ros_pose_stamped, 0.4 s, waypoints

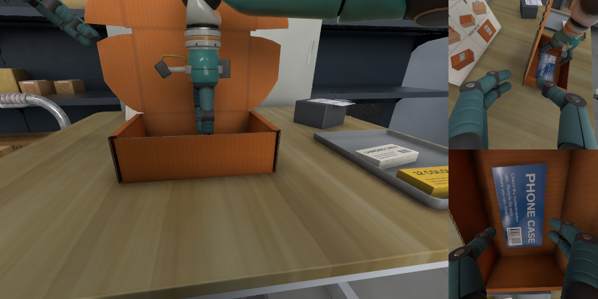R 570 -15 56, 1 0 -100, 100 4 1, 89, tips 0 -55 146, 12 51 147, -12 51 147. L 648 206 236, 20 -70 -68, -94 -32 5, 40, tips 0 29 146, 12 -28 146, -12 -28 146. Base. Head -6 22. Camera 182 -10 177, 92 -10 -37, -10 -99 0
right_pose: {position: {x: 0.5701, y: -0.0145, z: 0.0564}, orientation: {x: 0.693, y: 0.721, z: 0.002, w: 0.003}}
right_gripper: {position: 0.0887}
right_thumb: {thumb_x: 0.0000, thumb_y: -0.0550, thumb_z: 0.1456}
right_index: {index_x: 0.0115, index_y: 0.0508, index_z: 0.1473}
right_middle: {middle_x: -0.0115, middle_y: 0.0510, middle_z: 0.1469}
left_pose: {position: {x: 0.6484, y: 0.2061, z: 0.2355}, orientation: {x: 0.753, y: -0.524, z: 0.309, w: 0.251}}
left_gripper: {position: 0.0400}
left_thumb: {thumb_x: 0.0000, thumb_y: 0.0293, thumb_z: 0.1456}
left_index: {index_x: 0.0115, index_y: -0.0278, index_z: 0.1461}
left_middle: {middle_x: -0.0115, middle_y: -0.0277, middle_z: 0.1463}
base: {forward: 0.0000, left: 0.0000, turn_left: 0.000}
head: {pan: -0.104, tilt: 0.383}

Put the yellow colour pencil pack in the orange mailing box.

right_pose: {position: {x: 0.5656, y: -0.0423, z: 0.1190}, orientation: {x: 0.694, y: 0.720, z: 0.002, w: 0.001}}
right_gripper: {position: 0.0923}
right_thumb: {thumb_x: 0.0000, thumb_y: -0.0554, thumb_z: 0.1456}
right_index: {index_x: 0.0115, index_y: 0.0537, index_z: 0.1472}
right_middle: {middle_x: -0.0115, middle_y: 0.0539, middle_z: 0.1468}
left_pose: {position: {x: 0.6483, y: 0.2061, z: 0.2356}, orientation: {x: 0.753, y: -0.524, z: 0.309, w: 0.251}}
left_gripper: {position: 0.0401}
left_index: {index_x: 0.0115, index_y: -0.0286, index_z: 0.1462}
left_middle: {middle_x: -0.0115, middle_y: -0.0286, middle_z: 0.1465}
base: {forward: -0.0001, left: 0.0001, turn_left: 0.000}
